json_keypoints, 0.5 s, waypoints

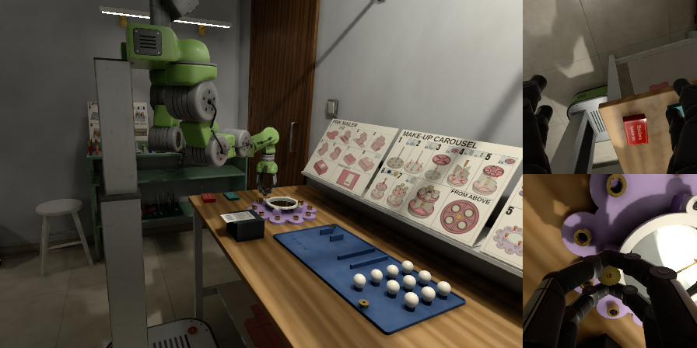R 502 166 84, 0 0 -100, 81 -59 0, 0, tips 19 -3 146, 18 3 146, -18 3 145, -18 -4 146. L 269 564 151, 0 0 -100, 95 -31 0, 126, tips 18 74 147, 18 -74 147, -18 -74 147, -18 74 147. Base. Camera -130 -1120 539, 41 88 -25, 91 -42 4
{"right": {"points": [502.2, 166.1, 203.8, 494.2, 171.6, 83.8, 510.5, 159.9, 83.9], "thumb": [19.3, -3.2, 145.8], "index": [18.4, 3.4, 145.8], "middle": [-18.4, 2.7, 144.9], "ring": [-18.4, -4.1, 146.2]}, "left": {"points": [269.7, 563.6, 270.6, 338.9, 541.2, 150.5, 200.0, 586.6, 150.8], "thumb": [18.4, 74.0, 146.6], "index": [18.4, -74.1, 146.5], "middle": [-18.4, -74.1, 146.5], "ring": [-18.4, 74.1, 146.5]}, "base": [0.0, 0.0, 0.000]}

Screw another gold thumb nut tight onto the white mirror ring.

{"right": {"points": [503.0, 165.1, 196.4, 492.9, 168.4, 76.5, 512.0, 162.4, 76.4], "thumb": [18.3, 5.8, 141.8], "index": [18.4, -7.3, 140.1], "middle": [-18.4, -7.5, 140.8], "ring": [-18.4, 8.0, 140.1]}, "left": {"points": [269.7, 563.6, 270.5, 338.9, 541.4, 150.3, 200.0, 586.8, 150.7]}}
